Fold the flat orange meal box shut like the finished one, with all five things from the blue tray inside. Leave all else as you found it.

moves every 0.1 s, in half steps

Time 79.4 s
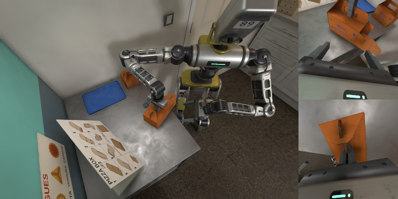C556 R509692361500600500426500567004e466636418 L550693356417553516519500598110e665682353

R500498500500598500500 L523514494501504504500
R500500500500592500500 L521516494501504504500
R500502500500580500500 L519516494501502504500
R502506500500568500500 L517514495500502502500
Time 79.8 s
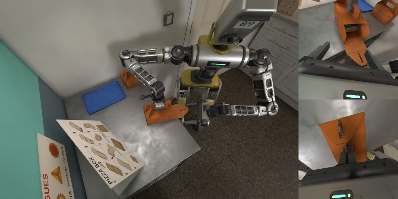C556 R509692361500600500482500598004e466636418 L555697354416550518521500598110e671683355

R502510500500554500500 L511510496500502502500
R500510500500540500500 L508508497
R500506500500522500500
R500504502500508500500 L502502500
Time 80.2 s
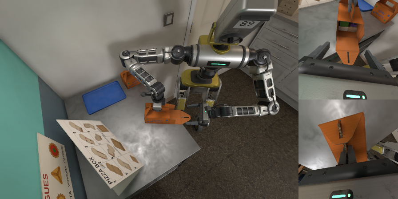C556 R509694360500600500508500600004e466636418 L556698354415550519522500598110e673683356

hold
hold
L477514498500518500500
L456528494500532500500
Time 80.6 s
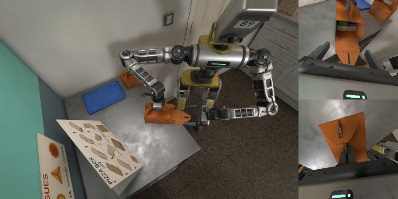C556 R509694361500600500508500600004e466636418 L553700353418550527531500595110e670683355

R498504500 L448528495500528500500
L447522502500518500500
L445516508500510500500
L448512516500500498500
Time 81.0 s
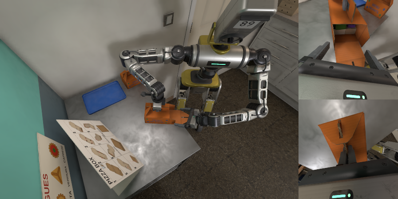C556 R509694361500600500508500600004e466636418 L541705355421550537542500591110e655683352

L462508527498480498500
L478504533498462500500
L482500522500456502500e508532533
L479498506502458502490
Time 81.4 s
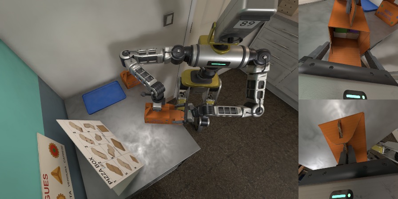C556 R509694361500600500508500600004e466636418 L536706359415550514517500599110e654687356

L481496495502472500500
L486496492500490500490
L491498494500500500490
L495500497500500500490
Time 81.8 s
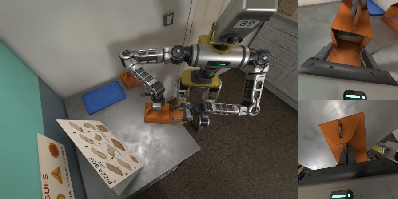C556 R509694361500600500508500600004e466636418 L533705358414550507508500600091e651690359

L498500498500500500490
L500500500500500500490
L500500500500500500490
L500500500500500502490
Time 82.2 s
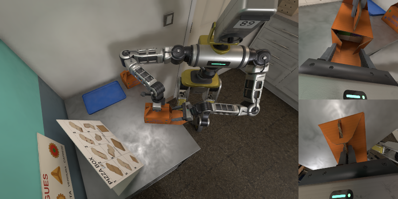C556 R509694361500600500508500600004e466636418 L533705358414550507508500600071e651690359

L498500500500500502473
hold
hold
L496502499
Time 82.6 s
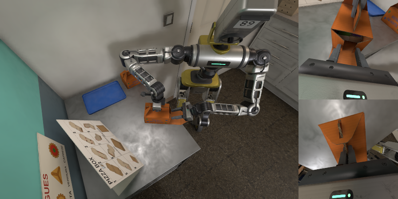C556 R509694361500600500508500600004e466636418 L533705358413550507508500600045e652691360

L482500501
L466498504
L460498503
L462500503500500498536
